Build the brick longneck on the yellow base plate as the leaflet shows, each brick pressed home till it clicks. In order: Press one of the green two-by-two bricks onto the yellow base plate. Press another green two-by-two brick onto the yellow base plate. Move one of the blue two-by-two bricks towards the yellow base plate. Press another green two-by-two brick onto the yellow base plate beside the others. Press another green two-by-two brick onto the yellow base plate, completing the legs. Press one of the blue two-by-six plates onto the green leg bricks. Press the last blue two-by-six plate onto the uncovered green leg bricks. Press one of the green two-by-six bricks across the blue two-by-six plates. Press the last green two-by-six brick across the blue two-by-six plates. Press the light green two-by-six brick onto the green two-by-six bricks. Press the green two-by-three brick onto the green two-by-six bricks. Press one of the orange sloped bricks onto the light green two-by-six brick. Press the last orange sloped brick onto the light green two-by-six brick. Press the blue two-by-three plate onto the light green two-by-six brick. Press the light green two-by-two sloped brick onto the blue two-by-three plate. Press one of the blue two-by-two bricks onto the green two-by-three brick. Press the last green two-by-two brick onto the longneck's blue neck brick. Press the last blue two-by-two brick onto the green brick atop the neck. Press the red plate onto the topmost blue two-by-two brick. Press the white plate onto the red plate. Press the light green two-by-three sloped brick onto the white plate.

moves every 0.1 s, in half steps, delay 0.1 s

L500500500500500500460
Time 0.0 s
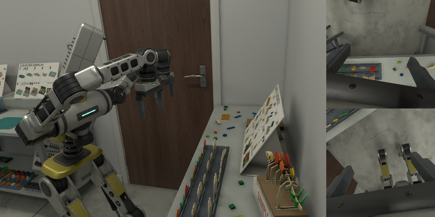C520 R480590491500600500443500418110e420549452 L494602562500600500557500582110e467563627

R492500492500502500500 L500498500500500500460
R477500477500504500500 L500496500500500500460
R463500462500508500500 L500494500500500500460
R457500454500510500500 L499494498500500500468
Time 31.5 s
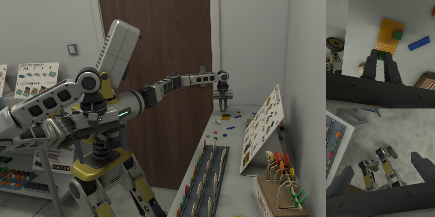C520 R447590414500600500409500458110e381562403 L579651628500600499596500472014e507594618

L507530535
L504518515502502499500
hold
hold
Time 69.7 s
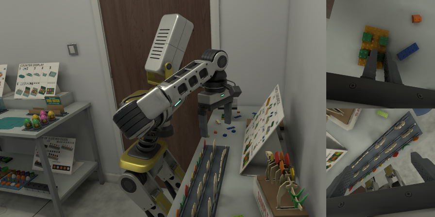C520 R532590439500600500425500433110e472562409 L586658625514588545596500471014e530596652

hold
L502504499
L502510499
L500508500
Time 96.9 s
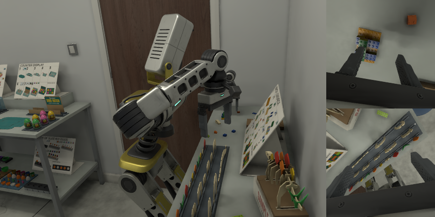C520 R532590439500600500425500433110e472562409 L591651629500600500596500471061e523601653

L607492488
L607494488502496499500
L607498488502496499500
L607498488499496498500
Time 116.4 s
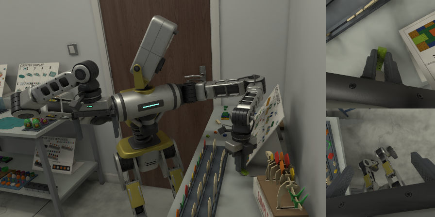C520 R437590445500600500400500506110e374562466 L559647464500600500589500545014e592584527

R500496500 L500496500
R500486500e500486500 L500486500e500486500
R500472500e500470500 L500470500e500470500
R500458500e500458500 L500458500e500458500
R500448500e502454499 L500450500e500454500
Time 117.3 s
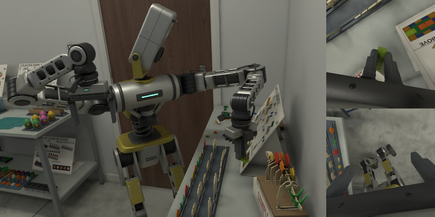C520 R437577445500600500400500506110e374549466 L559633464500600500589500546014e592571528

R500456500e500456500 L500458500e500456500
R501456502e500456500 L500456500e500456500
R500458500e500456500 L500458500e500456500
R500462500e498458501 L500462500e500458500
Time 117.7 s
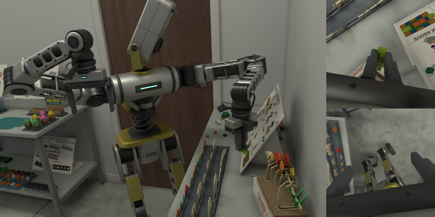C520 R437567445500600500400500506110e374539466 L559624464500600500589500546014e592562528

R500470500e496464501 L500470500e500462500
R500484500e498480501 L500484500e502478499
hold
hold
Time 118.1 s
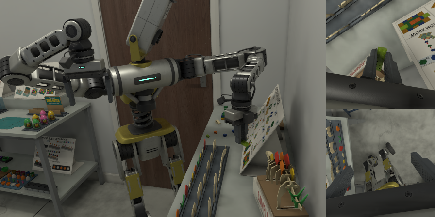C520 R437560445500600500400500506110e374532466 L559616464500600500589500546014e592554527

hold
hold
hold
L500500500 B498500505
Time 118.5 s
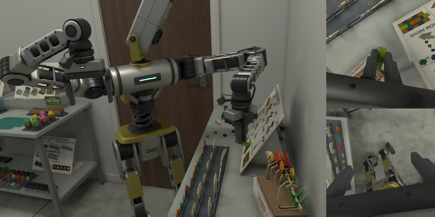C520 R437560445500600500400500506110e374532466 L559617464500600500589500546014e592554527

B495500517
B489500532
R502500501 B484499546
L501500504 B480499557
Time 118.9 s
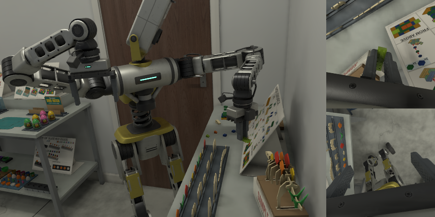C520 R441560445500600500400500501110e377532464 L562617470500600500587500550014e592554535

B478499566
L501500502 B476499571
R502498501 B476498572
B476498570
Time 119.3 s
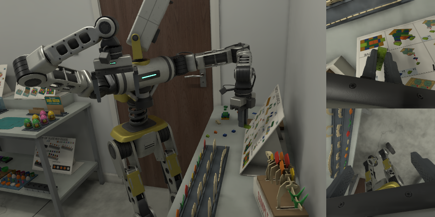C520 R459560452500600500402500480110e390532456 L571617502500600500574500567014e588554568

B478498566
B481499558
B485499546
R499502498 B489500532
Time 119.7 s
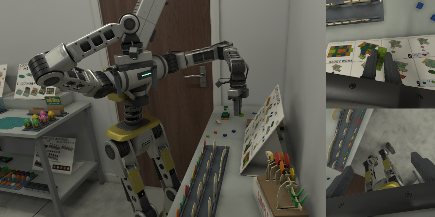C520 R473560460500600500408500462110e406532452 L574617531500600500560500580014e578554600

R497502497 B494500518
L499500496
R499500498 L501500496
hold
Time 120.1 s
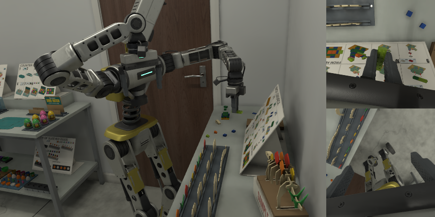C520 R476560462500600500410500457110e411532451 L573617537500600500556500583014e573554610

hold
hold
L501502520500504500500
L505506542500512500500
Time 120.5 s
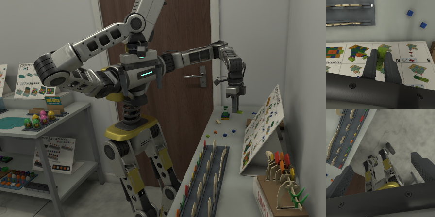C520 R476560462500600500410500457110e410532451 L574617537500600500557500582014e573554609

L507514566500520500500
L508520583500526500500
L509526595500532500500
L510530599500538500500
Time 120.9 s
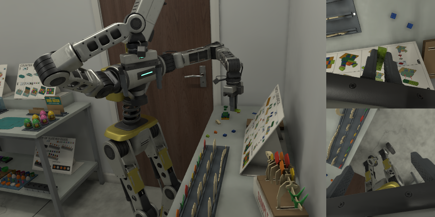C520 R476560462500600500410500457110e410532451 L575620553500600499569500572014e571557622

L510532601502542499500
L510534601502544499500
L510536601502546499500
L510536601500546500500
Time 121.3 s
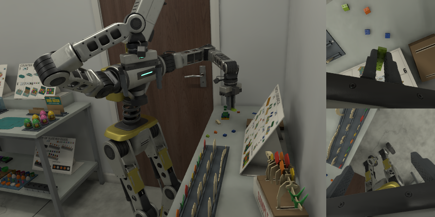C520 R476560462500600500410500457110e410532451 L577627574500600500588500547014e562562642

L508536601500548500500
L510536601500548500500
L510536601502546499500
L510538601502544499500e434512547
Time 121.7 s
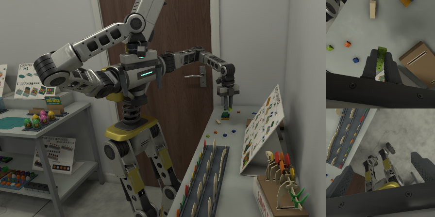C520 R476560462500600500410500457110e410532451 L579635596500600499599500514014e548565657

L510538599500544500500
L509538597500540500500
L507536589502534499500
L508534577502528499500
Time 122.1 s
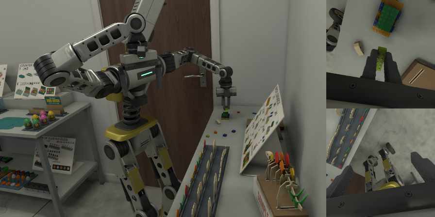C520 R476560462500600500410500457110e410532451 L581643617500600500599500484014e535566666

L506532554500520500500
L504530532500512500500
L502518514
L501508504
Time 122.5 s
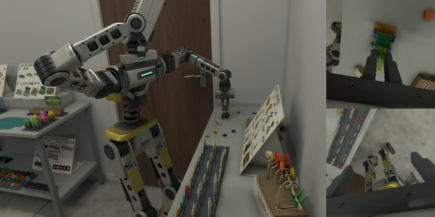C520 R476560462500600500410500457110e410532451 L583650628500600500596500471014e531566668

hold
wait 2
L499498498500502500500
L500500500
L500508500
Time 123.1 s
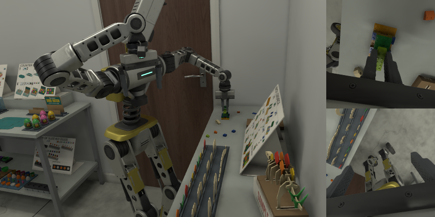C520 R476560462500600500410500457110e410532451 L583650628500600500596500471014e531565668

L500514500e503508497
L500514500
L500512500
L500512500
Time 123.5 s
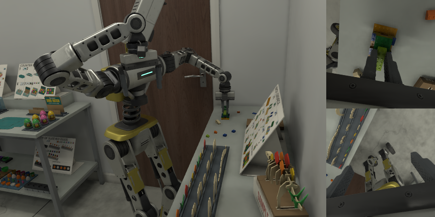C520 R476560462500600500410500457110e410532451 L583652628500600500596500471014e532566668

L500510500
L501506502
L501506502
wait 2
L501500502
L501494502
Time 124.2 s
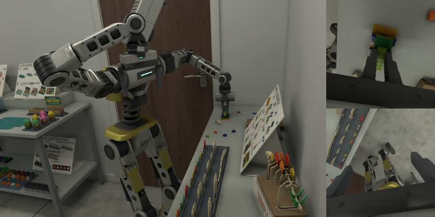C520 R476560462500600500410500457110e410532451 L583654628500600500596500471014e532566668

hold
L500498500
L500506500
L500510500
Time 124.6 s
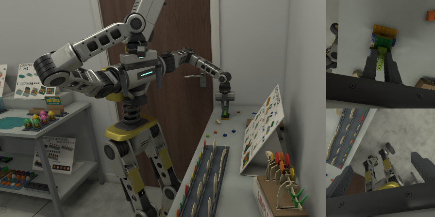C520 R476560462500600500410500457110e410532451 L583653628500600500596500471014e532566668

L500508500
hold
hold
L499512502
L495520503
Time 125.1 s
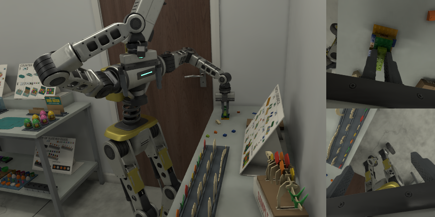C520 R476560462500600500410500457110e410532451 L583654628500600500596500471014e533566667

L495524503501500502500
L493528504
hold
hold
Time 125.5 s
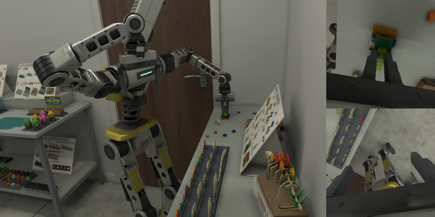C520 R476560462500600500410500457110e410532451 L583654628501600500596500471014e533566667

L497514503
L500504500501500502500
L500502500
hold
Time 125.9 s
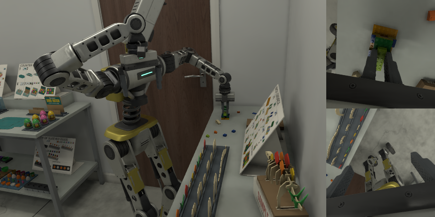C520 R476560462500600500409500457110e410532451 L583654628500600500596500471014e533566667

hold
hold
L500502500500500500510
L500502500500500500507
hold
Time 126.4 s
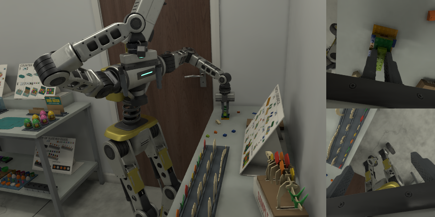C520 R476560462500600500410500457110e410532451 L583654628500600500596500470024e533566667

hold
L501496502500498500500
L502480508502494499500
L505466519504488499508
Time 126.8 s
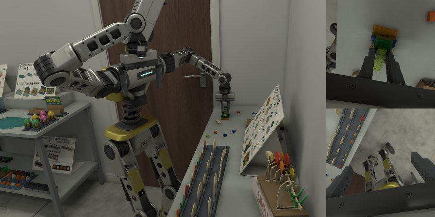C520 R476560462500600500410500457110e410532451 L583654628500600500596500472021e533566667

L515472548512470499500e485504506
L522484573520454497500e491502505
L523492579522446498500e502498499
L518496576523442502500e513496494
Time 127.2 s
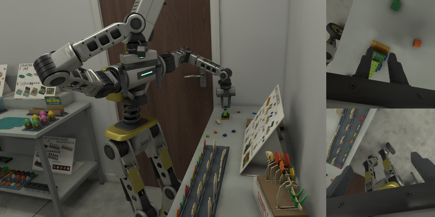C520 R476560462500600500409500457110e410532451 L586648640500599511600500496029e530566669

L517496572524442504500e527500486
L517498570524442506500e533502483
L516500568523444508500
L514504569522444511500
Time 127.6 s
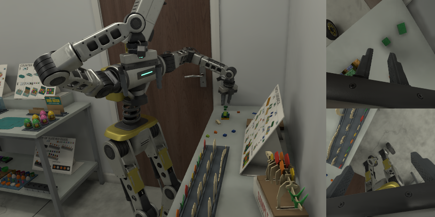C520 R476560462500600500410500457110e410532451 L590648655489596525592501539029e534566667

L512510569520444513500
L512516567518448514500
L510524551513460511500
L506530531510472508500
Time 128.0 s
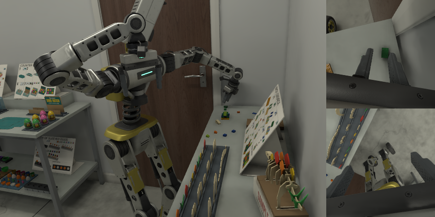C520 R476560462500600500410500457110e410532451 L592650669468590530570501572029e546565659

L504522514505486503500
hold
hold
hold
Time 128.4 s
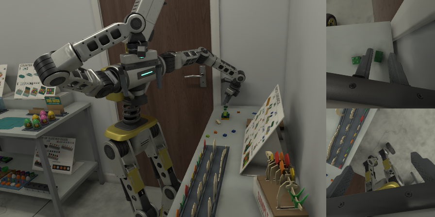C520 R476560462500600500410500457110e410532451 L593654672463588529563500578029e553567653

L500500500500500500500
hold
L500506500
L499518498
L499526498500498500500
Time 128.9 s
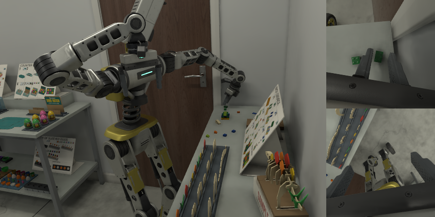C520 R476560462500600500410500457110e410532451 L593655672463588529563500578029e553567653

L499522498e508510490
L500514500e501510496
L500508500
L500504500500500500470
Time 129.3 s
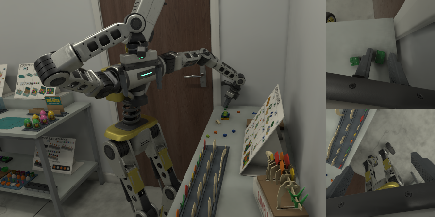C520 R476560462500600500409500457110e410532451 L593659672463588529562500579029e555569651

hold
hold
hold
L498490494500504500500
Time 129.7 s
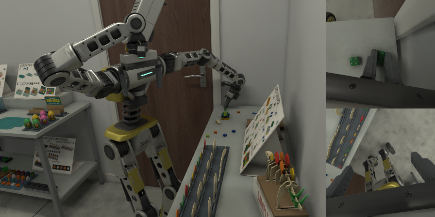C520 R476560462500600500410500457110e410532451 L593659672463588529562500579014e555569650

L496474486500512500500
L492466469500528500500
L486464448500548500500
L484466434500564500500
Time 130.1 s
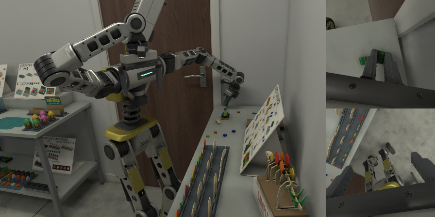C520 R476560462500600500410500457110e410532451 L592654667468588534573500568014e550567655

L486468431500570500500
L486472431500572500500
L485474429501572502500
L483480428501570502500
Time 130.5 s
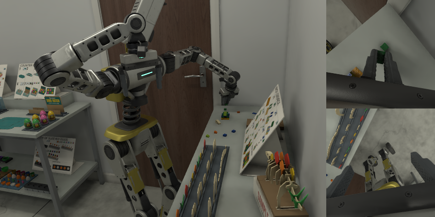C520 R476560462500600500410500457110e410532451 L588647652490588546597499523014e542565662

L484490424500568500500
L487504435500556500500
L491520457499540502500
L496524478499524502500
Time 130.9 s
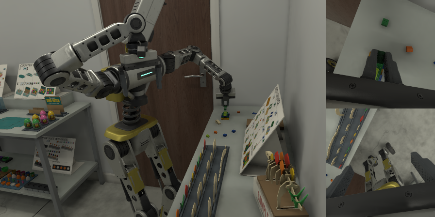C520 R476560462500600500410500457110e410532451 L585646638511588546597500477014e540564663

L498516492
L499506498
hold
hold
L502506499
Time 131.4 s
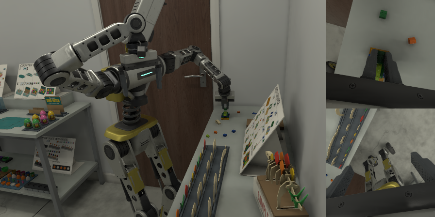C520 R476560462500600500410500457110e410532451 L585649636513588545596500471014e542564662

L501514498
L499514498
L497508497
L498506499
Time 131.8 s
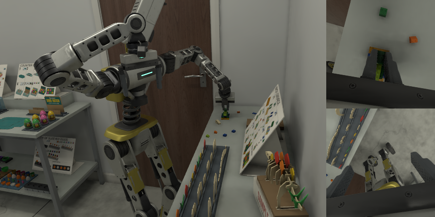C520 R476560462500600500410500457110e410532451 L585651636513588545596500471014e543564661

L499508498
L500510500
L500508500
L500504500
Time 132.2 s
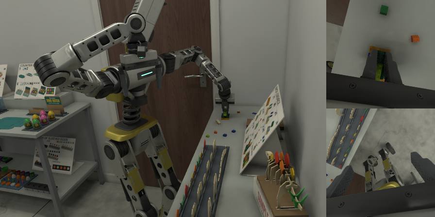C520 R476560462500600500410500457110e410532451 L585653635513588545596500471014e544564660

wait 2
L498510501
L499514502
L497516503
L497518503501500502500
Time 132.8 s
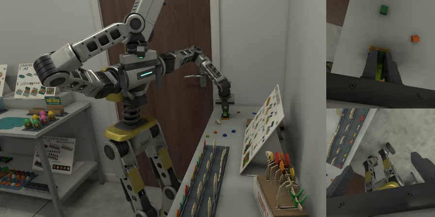C520 R476560462500600500410500457110e410532451 L585653635514588545596500471014e544564660

hold
L497516503
L498510501
L500504500496500501500
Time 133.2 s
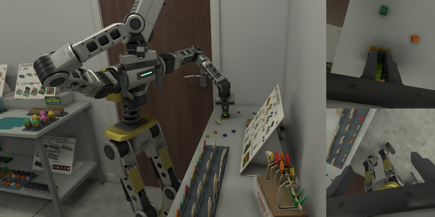C520 R476560462500600500410500457110e410532451 L585653635514588546596500471014e545564660

L500502500
L500502500498500501510
L500502500500500500507
hold
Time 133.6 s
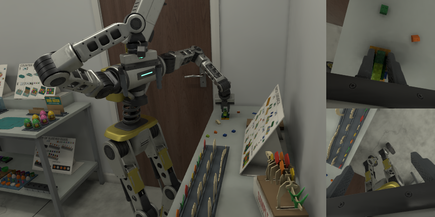C520 R476560462500600500409500457110e410532451 L585653635514588545596500470024e544564660

hold
L500496500498498501500
L499480498498496501500
L495464491496492501508
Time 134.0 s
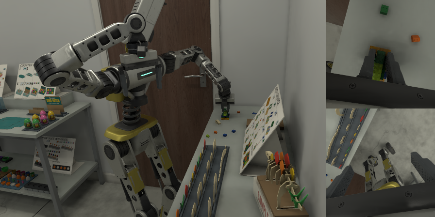C520 R476560462500600500410500457110e410532451 L585653635513588545596500471021e544564660

L480464464492476502500
L465474439488460503500
L459486424484450502500
L458496422482446501500
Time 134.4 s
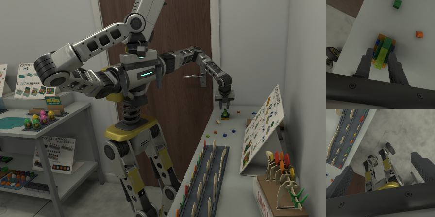C520 R476560462500600500410500457110e410532451 L580646626503591540600500492029e544564660

L461502425483444498500
L464504427482444496500
L466504428482444494500
L467506430481444493500
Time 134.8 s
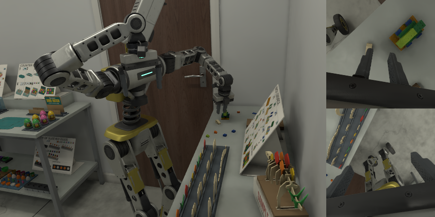C520 R476560462500600500410500457110e410532451 L573646612492595529596499528029e549565656

L467508430483442492500
L467508432485442490500
L468510428484444488500
L468512426486444487500
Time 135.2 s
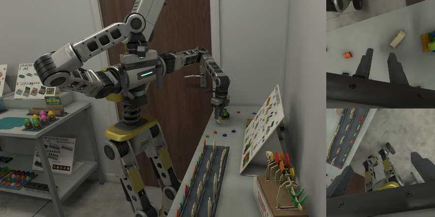C520 R476560462500600500410500457110e410532451 L565648595491599511572499569029e552566654

L468518428489448489500e534506464
L472522435491454488500e536502457
L481528453493466489500e529506461
L488530472496476493500e518514474
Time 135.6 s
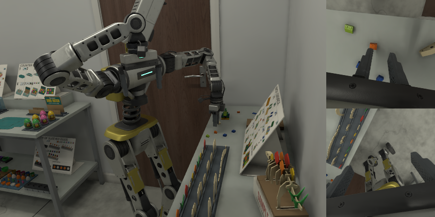C520 R476560462500600500410500457110e410532451 L558652580498600501544500590029e558567647

L495520489e508512485
hold
hold
hold
L500514500500496500500
